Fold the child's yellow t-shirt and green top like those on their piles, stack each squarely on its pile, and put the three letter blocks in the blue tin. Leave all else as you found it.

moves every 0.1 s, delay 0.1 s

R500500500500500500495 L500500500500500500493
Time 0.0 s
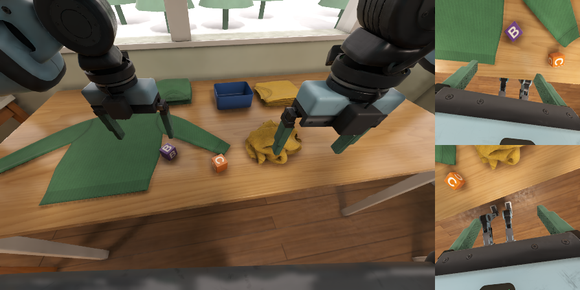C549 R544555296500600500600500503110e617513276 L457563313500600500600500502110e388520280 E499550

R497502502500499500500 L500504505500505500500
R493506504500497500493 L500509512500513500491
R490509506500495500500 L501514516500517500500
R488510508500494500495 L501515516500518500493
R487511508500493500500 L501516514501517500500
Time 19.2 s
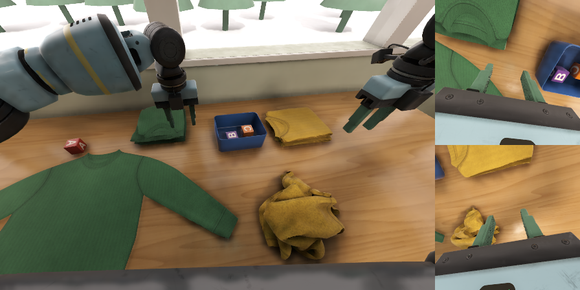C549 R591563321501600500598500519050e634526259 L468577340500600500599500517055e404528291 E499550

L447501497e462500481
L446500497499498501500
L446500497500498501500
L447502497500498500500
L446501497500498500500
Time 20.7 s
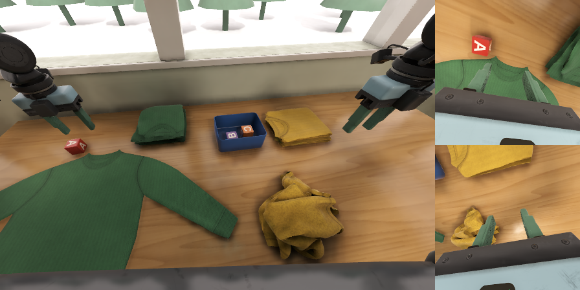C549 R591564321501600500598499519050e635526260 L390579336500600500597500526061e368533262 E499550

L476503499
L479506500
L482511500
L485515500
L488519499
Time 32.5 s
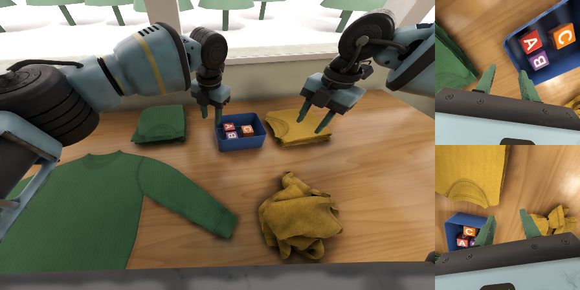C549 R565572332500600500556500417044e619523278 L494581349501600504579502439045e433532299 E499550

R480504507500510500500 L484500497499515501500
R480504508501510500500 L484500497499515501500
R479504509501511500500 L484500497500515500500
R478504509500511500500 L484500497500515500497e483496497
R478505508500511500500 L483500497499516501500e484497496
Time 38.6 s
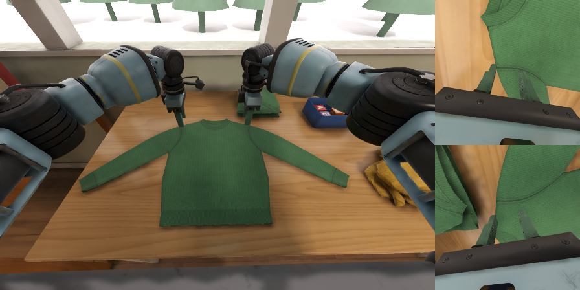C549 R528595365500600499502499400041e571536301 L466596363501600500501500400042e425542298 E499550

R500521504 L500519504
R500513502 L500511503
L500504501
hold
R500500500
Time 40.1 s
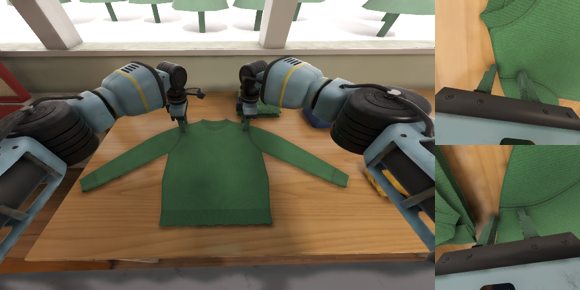C549 R528604367500600500502500400041e569541302 L466604365501600500501500400042e427546298 E499550

R500504500
hold
hold
R500504500500500500494 L500504500500500501493
hold
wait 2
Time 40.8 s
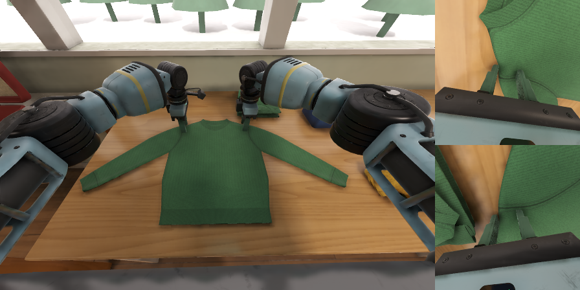C549 R528604367500600500502500400035e568541302 L466604365500600500501500400035e427546299 E499550

R500504501500500500494 L500504501500500500494
hold
hold
hold
R500504501501500500493 L500504501501500500493
hold
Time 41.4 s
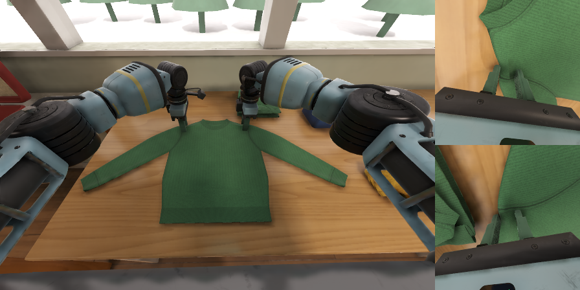C549 R528604367500600500502500400023e569541302 L466604365500600500501500400023e427546299 E499550

hold
hold
R501504501500501500494 L500505501500500500494
hold
L500504501
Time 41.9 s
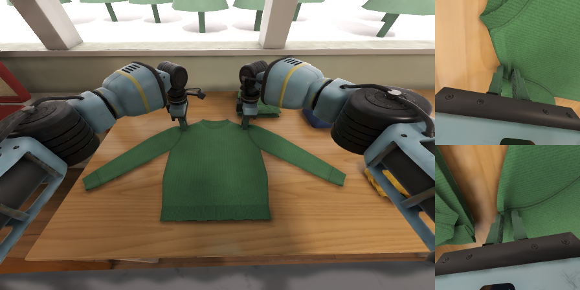C549 R528604367500600500501500400018e569541302 L466604365500600500501500400017e427546299 E499550

hold
R500504502500500500493 L500504501500500500493
hold
R500504501
hold
R500504501500500499496 L499504501500500500496
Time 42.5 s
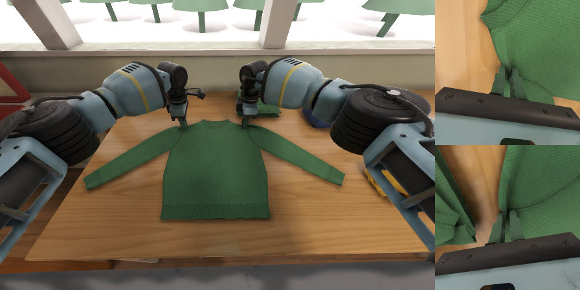C549 R528604367500600500501500400011e569541302 L466604365500600500501500400011e427546299 E499550

hold
hold
L500505501
hold
L499504501
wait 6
L499505501
hold
hold
L499504501
hold
hold
hold
hold
hold
L500505501
hold
L499504501
hold
hold
hold
hold
hold
L499505501
hold
hold
L499504501
hold
hold
hold
hold
L499505501
hold
hold
L499504501
hold
hold
hold
hold
L499505501
hold
hold
L499504501
hold
hold
hold
hold
L500505501
hold
L499504501
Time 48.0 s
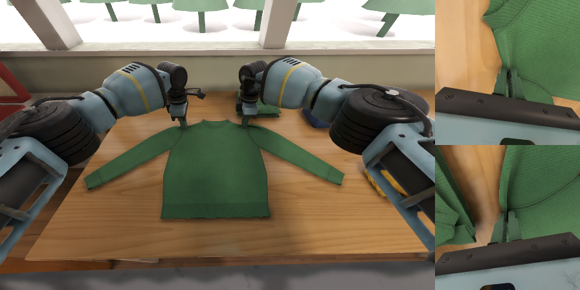C549 R528604367500600500501500400006e568541302 L466604365500600500501500400006e427546299 E499550

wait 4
R500495501502500500500 L499494501502500500500
R500484501504499500500 L500484501503500501500
R501474501505500501500 L500474501504500500500
R500468500505500501500 L500468501505500500500
R500466500505500500500 L500466501505500500500
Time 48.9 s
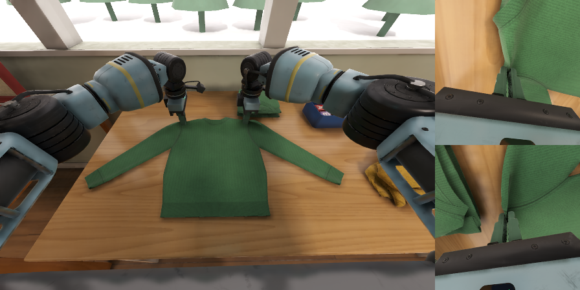C549 R528594367500600506501506400006e574535301 L466594365500600506501506400005e423541298 E499550

R499466500505500500500 L500466501505500500500
R500467500505500500500 L500467501505500500500
R500468500505500500500 L500468501505500501500e496481499
R500472501504500500500 L500472501504500501500e496481497
R500477501504499500500 L500477501503500500500e496487497
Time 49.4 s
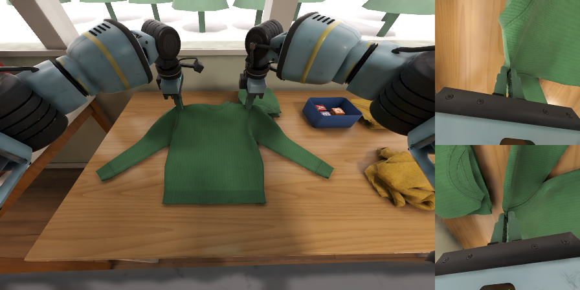C549 R528578367500599515501515401006e578527299 L466578366499599515501515401005e420534297 E499550

R500487500 L500487501502500500500
hold
hold
hold
hold
hold
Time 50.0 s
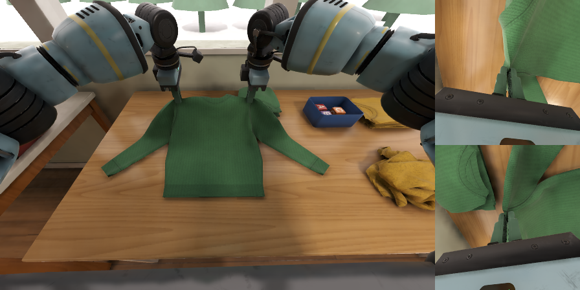C549 R528572366500598518502518402006e579523298 L466572366499599517501517402005e419529296 E499550

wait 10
R500498500 L500498500
R500490501502501500500 L500490500502500500500
R500481501505501500500 L500481500505500500500
R500475500506500500500 L500475500506500500500
R500472500506500501500 L500473501506500500500
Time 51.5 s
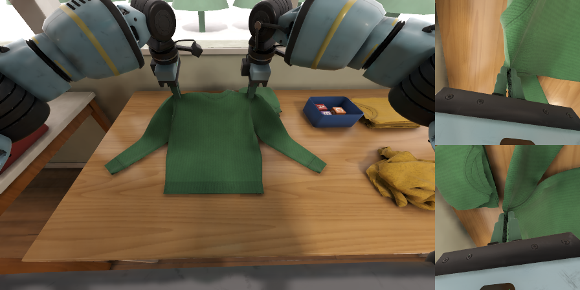C549 R528565367500597524502524403006e580519297 L467565366499597523501523403005e418526296 E499550

R500470501507500500500 L500470501507500500500
R500468502507500500500 L500468501508500500500
R500466501508500500500 L500465501508500500500e495483494
R500464500508500500500 L499465501508500500500e496481494
R500463501508500500500 L500463501508500500500
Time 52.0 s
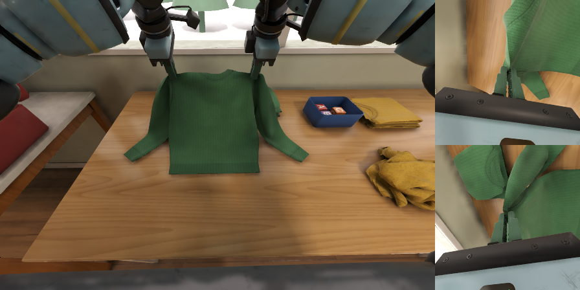C549 R528549367499593536501536407005e583513295 L467549367500594535501535406005e416520294 E499550

R500463501508500500500 L500463501508500500500
R500463501509500500500 L500462501509500500500
R500462501509500500495 L500462501509500500495
R500462501509500500500 L500463500509500500500
R500464501508500500500 L500464501509500500500e501482494
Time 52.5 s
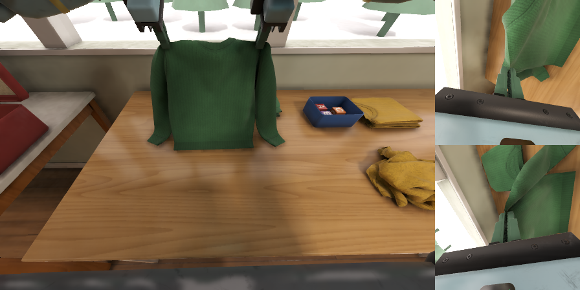C549 R528528368499586550501550414004e584504291 L466528367500587550501550413004e415511291 E499550

R500465501508501500500 L500465501508500500500
R500466501508501500500 L500466500508500500500
R500469501507500500500 L500469500507500500500
R500471501507500500500 L500470501507500500500
R500473501507500500500 L500474501506500501500
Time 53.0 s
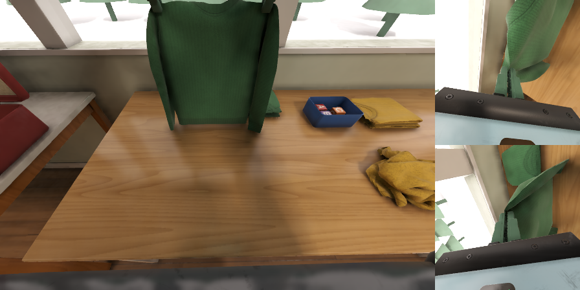C549 R528508368500578563501563422004e582496287 L467508367500578563501563422004e416502287 E499550

R500477500505500500500 L500477500506500501500
R500487500503500500500 L500487500
L500496500
hold
R501500501
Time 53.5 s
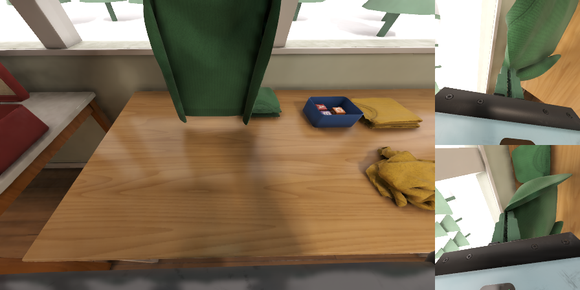C549 R528502368499574567501567426004e581494285 L467502368499574567501567426004e417499286 E499550

hold
hold
hold
hold
hold
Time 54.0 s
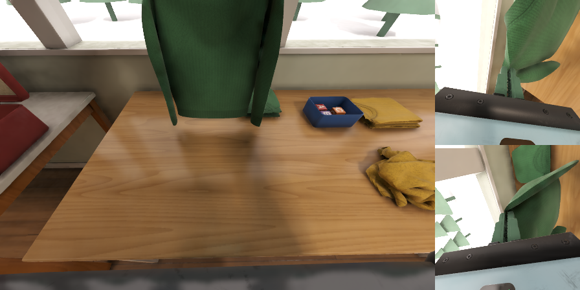C549 R528502369499574567501567426004e581494285 L467502368499574567501567426004e417499286 E499550

hold
hold
hold
hold
hold
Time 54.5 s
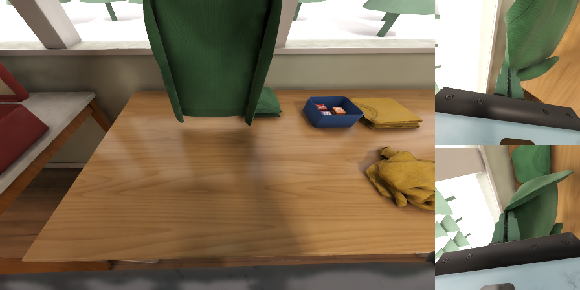C549 R528502369499574567501567426004e581494286 L467502368499574567501567426004e417499286 E499550

hold
hold
hold
hold
hold
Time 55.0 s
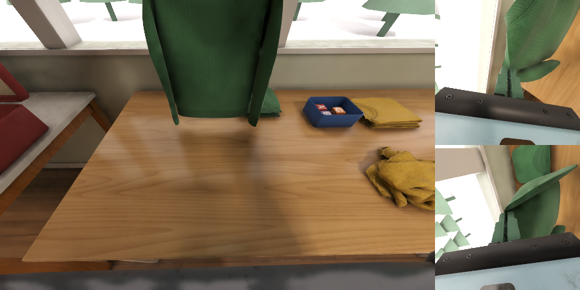C549 R528502369499574567501567426004e581494286 L467502368499574567501567426004e417499286 E499550

hold
hold
hold
hold
hold
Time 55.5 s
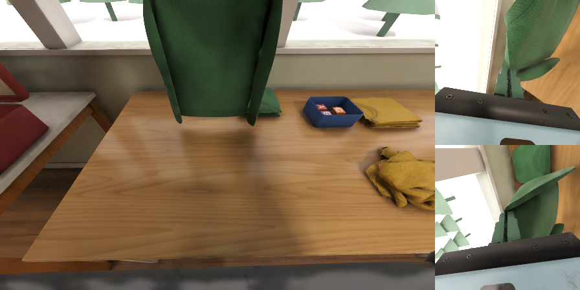C549 R528502369499574567501567426004e581494286 L467502368499574567501567426004e417499286 E499550

hold
hold
hold
hold
hold
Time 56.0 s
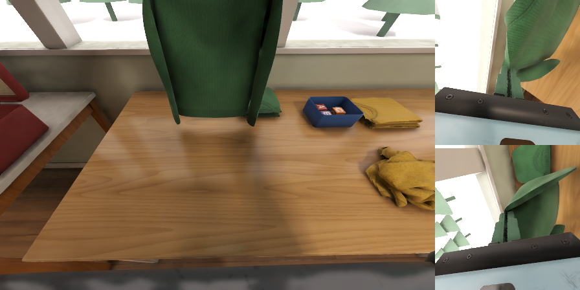C549 R528502369499574567501567426004e581494286 L467502368499574567501567426004e417499286 E499550

hold
hold
hold
hold
hold
hold
